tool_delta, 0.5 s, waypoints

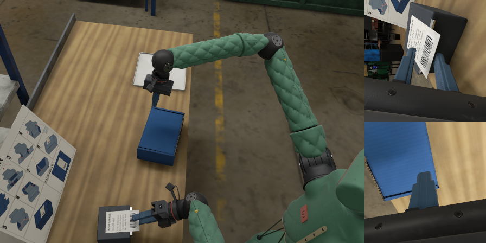R -22 977 910, -12 99 -12, -98 -10 19, 0. L -50 1073 445, -90 42 -9, 42 91 4, 30. Base. Camera 2019, 7 76 64, 100 -10 0

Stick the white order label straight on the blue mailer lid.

R499500500500500500501 L500490496500500500484 B500500500
